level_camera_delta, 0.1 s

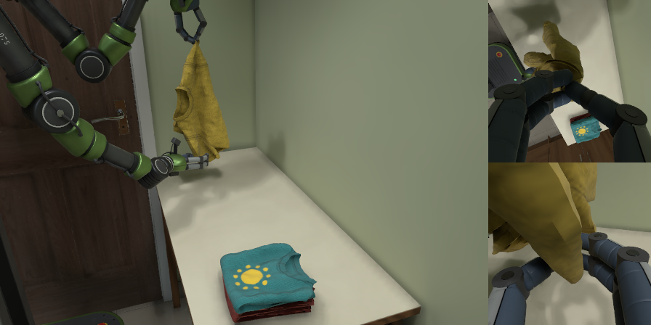R -149 505 1215, 79 13 60, 61 -4 -79, 0, tips 0 -4 141, 12 8 144, -12 7 144. L -162 115 1277, 19 98 7, 98 -18 -11, 0, tips 0 4 141, 12 -5 145, -12 -4 144. Base. Camera 649, -1 40 92, 100 2 0

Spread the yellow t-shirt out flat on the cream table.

R502494488494498498500t500514492i500486494m500487494 L499505502500499500500t500485491i500515492m500513493 B500500500
